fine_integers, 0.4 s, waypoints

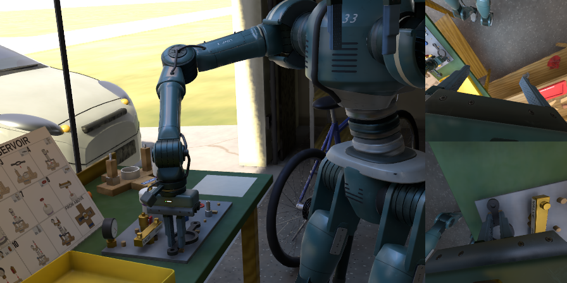R 484 -97 33, 0 1 -100, 68 -73 -1, 14. L 300 292 483, 0 0 -100, 0 100 0, 110. Base. Camera 932 961 579, -45 -85 -26, -88 48 -6
48429,-9733,3350,-29137,-11417,-80,1419,30019,29181,48258,-29,31408,-13,11000,0,0,0

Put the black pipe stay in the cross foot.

48432,-9743,4350,-29141,-11406,-84,0,30024,29185,48259,-29,31408,-13,11000,-29,1,-3
